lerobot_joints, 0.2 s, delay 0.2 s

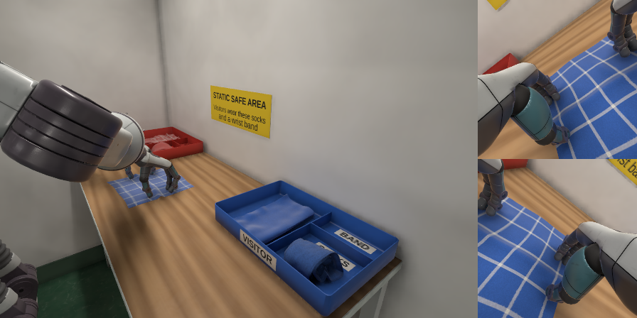R joints 61 47 -94 116 17 -65 82, 542 -109 20, 0 0 -100, 100 10 0, 55, tips 21 20 153, 30 95 154, 6 95 154. L joints 21 32 -44 117 5 -79 51, 533 89 20, 0 0 -100, -100 0 0, 61, tips 21 -17 153, 30 -99 154, 6 -98 154. Torso joints 569. Base. Camera 273 -976 477, 55 75 -36, 81 -59 1
{"right_j1.pos": 61.3, "right_j2.pos": 47.3, "right_j3.pos": -93.8, "right_j4.pos": 115.9, "right_j5.pos": 16.7, "right_j6.pos": -65.3, "right_j7.pos": 82.2, "right_grip.pos": 46, "right_thumb_x.pos": 20.9, "right_thumb_y.pos": 20.2, "right_thumb_z.pos": 152.9, "right_index_x.pos": 29.7, "right_index_y.pos": 95.4, "right_index_z.pos": 154.4, "right_middle_x.pos": 5.9, "right_middle_y.pos": 95.1, "right_middle_z.pos": 154.2, "left_j1.pos": 20.9, "left_j2.pos": 31.8, "left_j3.pos": -44.4, "left_j4.pos": 116.6, "left_j5.pos": 4.7, "left_j6.pos": -78.6, "left_j7.pos": 51.5, "left_grip.pos": 51, "left_thumb_x.pos": 21.4, "left_thumb_y.pos": -17.3, "left_thumb_z.pos": 153.4, "left_index_x.pos": 29.7, "left_index_y.pos": -98.5, "left_index_z.pos": 154.4, "left_middle_x.pos": 5.9, "left_middle_y.pos": -98.1, "left_middle_z.pos": 154.1, "t1.pos": 569.3, "forward.pos": 0.0, "left.pos": 0.0, "turn_left.pos": 0.0}

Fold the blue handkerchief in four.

{"right_j1.pos": 61.5, "right_j2.pos": 47.1, "right_j3.pos": -93.7, "right_j4.pos": 115.7, "right_j5.pos": 17.5, "right_j6.pos": -65.4, "right_j7.pos": 81.7, "right_grip.pos": 46, "right_thumb_x.pos": 21.0, "right_thumb_y.pos": 20.3, "right_thumb_z.pos": 152.9, "right_index_x.pos": 29.7, "right_index_y.pos": 94.8, "right_index_z.pos": 155.4, "right_middle_x.pos": 5.8, "right_middle_y.pos": 95.4, "right_middle_z.pos": 154.4, "left_j1.pos": 21.0, "left_j2.pos": 31.7, "left_j3.pos": -44.4, "left_j4.pos": 116.4, "left_j5.pos": 4.9, "left_j6.pos": -78.6, "left_j7.pos": 51.4, "left_grip.pos": 51, "left_thumb_x.pos": 21.4, "left_thumb_y.pos": -17.6, "left_thumb_z.pos": 153.4, "left_index_x.pos": 30.2, "left_index_y.pos": -98.6, "left_index_z.pos": 154.3, "left_middle_x.pos": 5.8, "left_middle_y.pos": -98.9, "left_middle_z.pos": 154.5, "t1.pos": 568.4, "forward.pos": -0.1, "left.pos": 0.1, "turn_left.pos": 0.0}
